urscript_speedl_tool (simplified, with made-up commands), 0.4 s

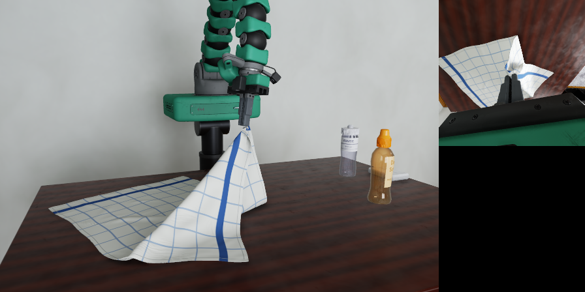R 65 119 927, -12 98 -18, 66 -5 -75, 2. Camera 347, 0 20 98, 100 1 0

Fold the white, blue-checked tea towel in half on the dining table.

speedl(in_tool([-0.002, -0.232, 0.062, 0.18, 0.18, 0.51]), a=5)
rq_move(243)
